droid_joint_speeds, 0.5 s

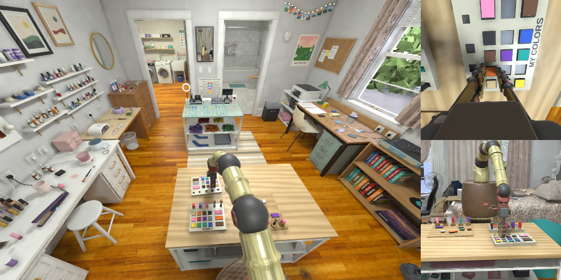R joints 3 62 20 57 0 40 -85, 758 -33 41, -1 0 -100, 99 -12 -1, 27. Torso joints 387. Base. Camera 64 169 1092, 76 -20 -61, -25 -97 0

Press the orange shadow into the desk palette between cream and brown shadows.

[0.00, 0.01, -0.01, -0.01, 0.00, 0.01, 0.00, 0.68, 0.000, 0.000, 0.000, 0.000]
